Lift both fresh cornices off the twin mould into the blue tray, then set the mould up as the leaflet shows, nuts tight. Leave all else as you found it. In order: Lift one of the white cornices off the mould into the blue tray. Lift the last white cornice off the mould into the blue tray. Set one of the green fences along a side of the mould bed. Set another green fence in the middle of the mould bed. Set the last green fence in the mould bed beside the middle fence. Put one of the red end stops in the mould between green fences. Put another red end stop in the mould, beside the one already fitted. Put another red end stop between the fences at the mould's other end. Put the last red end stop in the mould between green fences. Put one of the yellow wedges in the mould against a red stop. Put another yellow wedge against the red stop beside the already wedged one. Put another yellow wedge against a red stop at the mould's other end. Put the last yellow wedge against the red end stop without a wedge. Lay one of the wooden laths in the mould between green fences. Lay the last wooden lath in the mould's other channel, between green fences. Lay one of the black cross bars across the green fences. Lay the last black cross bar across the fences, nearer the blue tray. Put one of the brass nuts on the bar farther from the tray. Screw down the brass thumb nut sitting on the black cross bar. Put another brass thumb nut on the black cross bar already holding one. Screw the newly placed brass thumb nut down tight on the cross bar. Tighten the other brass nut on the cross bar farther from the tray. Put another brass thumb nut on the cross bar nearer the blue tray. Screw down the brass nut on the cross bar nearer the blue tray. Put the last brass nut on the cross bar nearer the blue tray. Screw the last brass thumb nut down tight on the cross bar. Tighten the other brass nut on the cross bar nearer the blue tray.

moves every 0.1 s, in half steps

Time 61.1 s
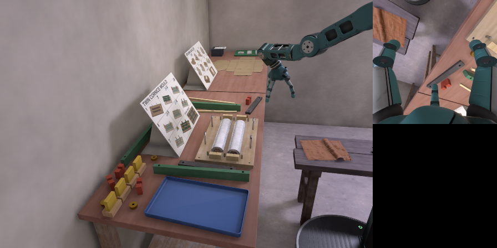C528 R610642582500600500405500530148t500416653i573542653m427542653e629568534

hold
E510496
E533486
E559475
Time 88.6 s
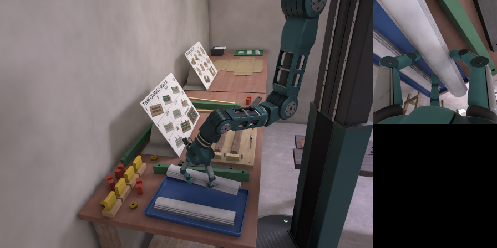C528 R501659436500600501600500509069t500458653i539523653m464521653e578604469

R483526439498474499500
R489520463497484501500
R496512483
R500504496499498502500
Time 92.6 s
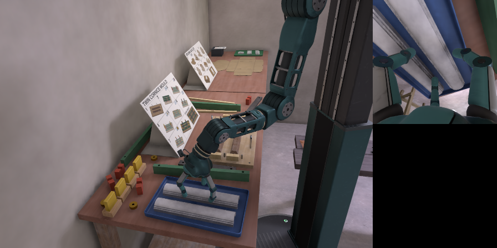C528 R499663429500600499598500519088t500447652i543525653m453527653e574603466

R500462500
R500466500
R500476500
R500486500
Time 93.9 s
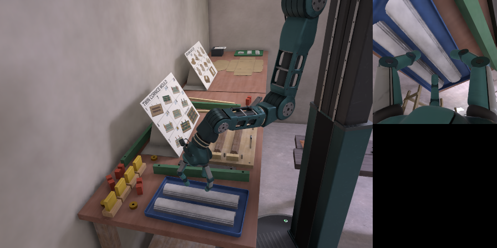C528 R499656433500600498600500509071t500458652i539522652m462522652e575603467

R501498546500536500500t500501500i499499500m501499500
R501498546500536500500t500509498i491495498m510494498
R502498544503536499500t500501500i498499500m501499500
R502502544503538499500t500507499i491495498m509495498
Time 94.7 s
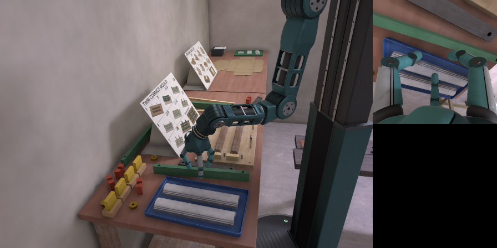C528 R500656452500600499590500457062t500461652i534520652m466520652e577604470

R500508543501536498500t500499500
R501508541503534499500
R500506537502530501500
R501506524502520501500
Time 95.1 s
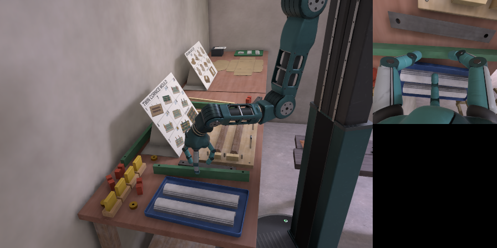C528 R500658460500600500577500437064t500460652i534520652m465520652e576604471

R501504513501512498500
hold
R499500502
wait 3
R500502500
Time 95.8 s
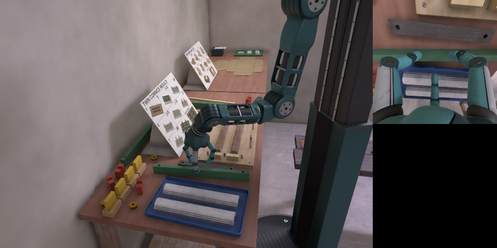C528 R500658462500600500574500433064t500460652i534520652m465520652e575603471

R502508501
R502520501
R502530501
R500534500
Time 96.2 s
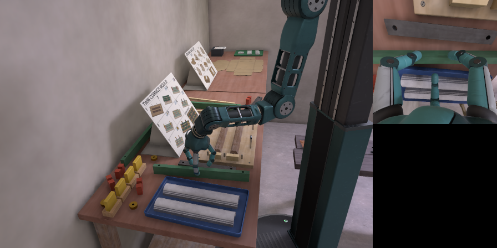C528 R500662462501600500574500433064t500460652i534520652m465520652e576603471

R500532500
R500524500
R500514500
hold
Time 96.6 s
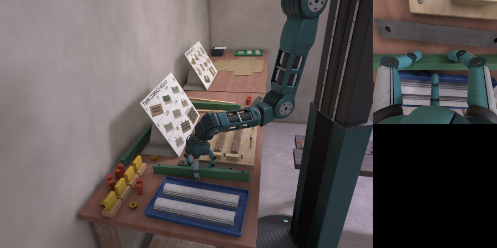C528 R500667462501600500574500433064t500460652i534520652m465520652e576603471

hold
hold
Rt500511500i491495500m509495502
Rm508496503
Rm508495503
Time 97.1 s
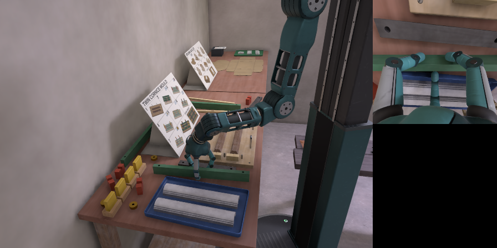C528 R500667462500600500574500433048t500469652i528516652m471517655e576603471

Rt500507500m510494501
Rt500507500m512493499
Rm513493498
Rt500503500m512493497
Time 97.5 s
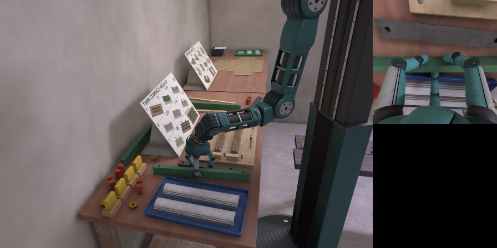C528 R500667462500600500574500433033t500475653i526515652m483510655e576603471

Rt500498500
Rt500493499m512493495
Rt500490498m512493495
Rt500490498
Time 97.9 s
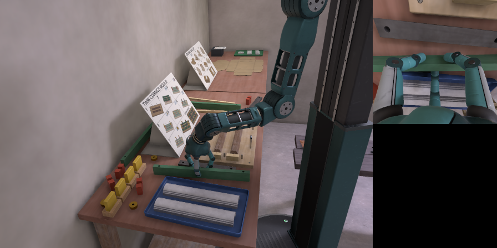C528 R500667462501600500574500433035t500469652i526515652m486508654e576603471

Ri498499500
Rt500500501i496498500m509495496
R500494500t500509502i495497499
R502488501499502502500
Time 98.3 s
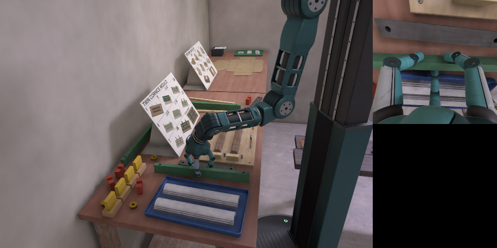C528 R500666462500600500574500433036t500466653i526515653m487507654e576603471

R511476500499506502500
R525466502500510500500t500507499i498499499
R547458506500520500500t500508497
R566460514497528501500t500509496i497498498
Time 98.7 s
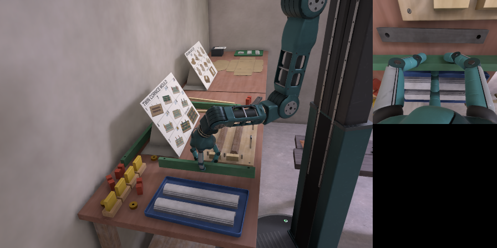C528 R507659463500600500567500425033t500471653i526515653m487508654e580604472

R573462523497536503500t500509495
R569462537497538501500t500507496i495497497
R559460547499540502500t500503498i495497498
R548458558499540502500
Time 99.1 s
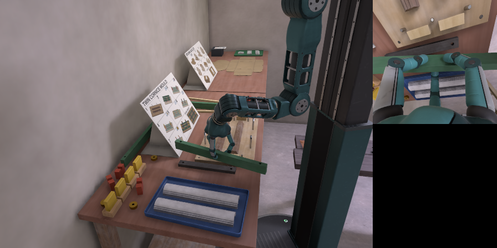C528 R520651471497600498544500410031t500474650i525514651m486508655e591605476

R538458567500540500500
R532460571500540500500
R528468576500540500500
R527476578501540498500
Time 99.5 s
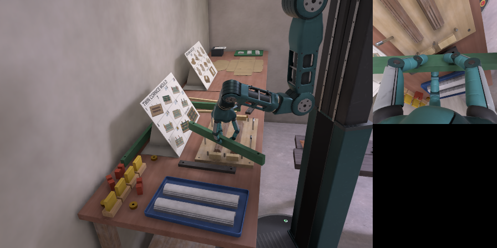C528 R527644486496600498517499401031t500474650i525514651m486508655e596604476

R527486578500540496500
R528492576499540497500
R529496572501540498500
R534498570501538496500
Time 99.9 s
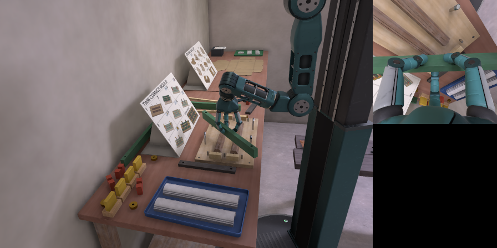C528 R533643501497600498488498401031t500474650i525514651m486508655e595604474

R538498567501538496500
R540498561501540496500
R544498557501540498500
R546500553503540499500
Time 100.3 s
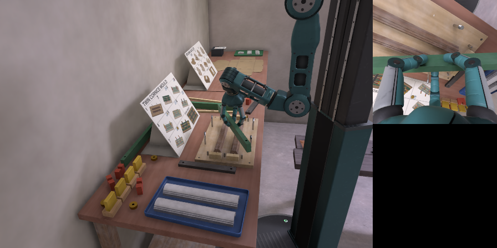C528 R542642514498600499460498408031t500474650i525514651m486508655e593604473

R550500546503540499500
R553500539503540499500
R555502529501538498500
R554508522501534498500
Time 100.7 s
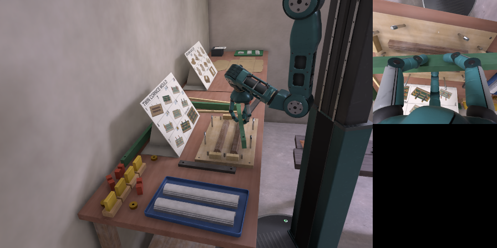C528 R553643522499600500437499423031t500474650i525514651m486508655e594604472

R545522512501526498500
R530538506501518498500
R514550502
R504550500501504498500
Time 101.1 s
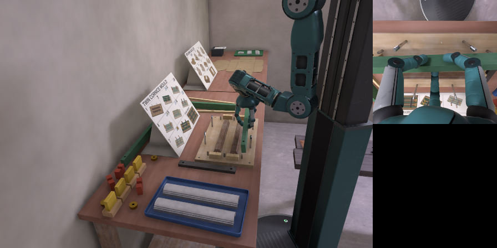C528 R559651523499600500428500430031t500474650i525514651m486508655e596604469

R501538498
R500522500
hold
hold
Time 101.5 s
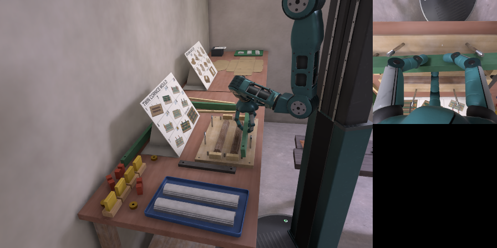C528 R559656523500600500428500431031t500474650i525514651m486508655e597604469

hold
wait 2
R500500500499500502500
R500500500500500504500
R502500501501502509500
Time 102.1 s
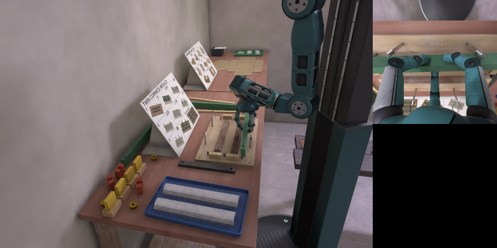C528 R558656523498600500428499431031t500474650i525514651m486508655e597604468

R502502501502502512500
R502504501503502514500
R500504500503504514500
R501508498
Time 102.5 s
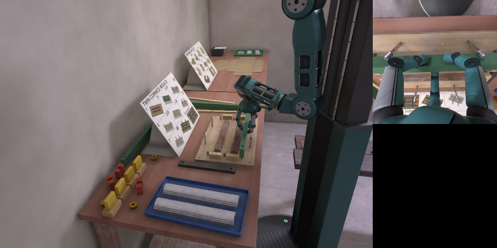C528 R558657523488599502427493432031t500474650i525514651m486508655e600603465

R502512501
R502518501
R500520500
R501520498
